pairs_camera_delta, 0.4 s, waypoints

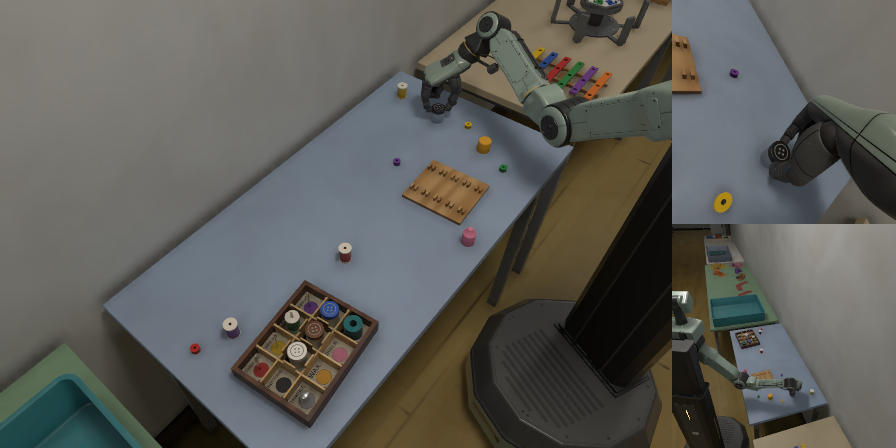R 296 -343 1537, 4 64 77, -100 4 1, 22, tips 19 26 149, 20 80 151, 8 53 89, -13 48 80. Base. Camera 1025, -4 -64 -77

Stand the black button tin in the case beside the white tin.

position x=-7 y=+6 z=-13 grip=-16 thumb thumb_x=+1 thumb_y=+13 thumb_z=-2 index index_x=+2 index_y=-12 index_z=-2 middle middle_x=+0 middle_y=+0 middle_z=-7 ring ring_x=+0 ring_y=+0 ring_z=-6 | base forward=+0 left=+0 turn_left=+0.0
